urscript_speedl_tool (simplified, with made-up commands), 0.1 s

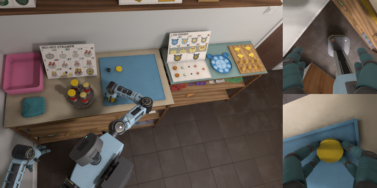R -39 1583 704, 0 100 0, -100 0 9, 47, tips 19 -31 131, 19 32 131, -19 31 131, -19 -30 131. L -426 1259 159, 0 100 0, 56 0 83, 112, tips 19 66 131, 19 -66 131, -19 -66 131, -19 66 131. Base. Camera 1607, 12 89 43, 99 -14 0

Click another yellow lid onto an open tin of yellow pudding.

right: speedl(in_tool([0.005, 0.052, -0.060, -0.01, 0.01, -0.17]), a=5)
right: rq_move(193)
right: set_thumb([0.000, 0.100, -0.052])
right: set_index([0.000, -0.140, -0.091])
right: set_middle([0.000, -0.144, -0.091])
right: set_ring([0.000, 0.140, -0.092])
left: speedl(in_tool([0.000, 0.000, 0.000, 0.00, 0.00, 0.00]), a=5)
left: rq_move(0)
left: set_thumb([0.000, 0.000, 0.000])
left: set_index([0.000, 0.000, 0.000])
left: set_middle([0.000, 0.000, 0.000])
left: set_ring([0.000, 0.000, 0.000])
set_base([0.000, 0.000, 0.00])
